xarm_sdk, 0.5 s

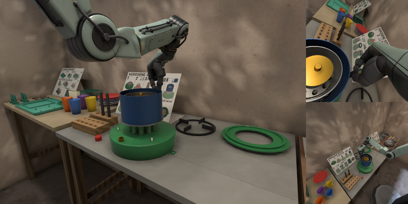R 643 228 229, -1 0 -100, 13 99 0, 2, tips 15 40 148, 23 69 150, 8 54 76, -14 52 67. Base. Camera 169 -381 357, 58 78 -25, 80 -60 -3
arm.set_servo_cartesian([643.5, 227.9, 229.3, 179.9, -0.4, 172.6])
arm.set_gripper_position(16)
arm.move_thumb(15.2, 40.2, 148.0)
arm.move_index(22.7, 68.7, 150.0)
arm.move_middle(8.2, 54.0, 75.6)
arm.move_ring(-13.7, 52.0, 67.5)
base.move(0.0, 0.0, 0.0)

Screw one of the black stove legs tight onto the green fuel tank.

arm.set_servo_cartesian([644.7, 227.1, 230.1, 180.0, -0.2, 167.3])
arm.set_gripper_position(0)
arm.move_thumb(27.1, 62.1, 141.0)
arm.move_index(25.3, 48.6, 141.9)
arm.move_middle(8.1, 53.5, 76.3)
arm.move_ring(-13.7, 51.3, 67.8)
base.move(0.1, 0.0, 0.0)
